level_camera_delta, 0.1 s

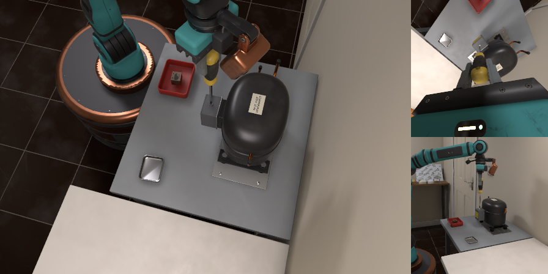R -7 545 372, 1 100 -2, 67 0 74, 31. Camera 864, -2 93 37, 100 3 0

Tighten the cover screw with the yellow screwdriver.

R499500497500427500490
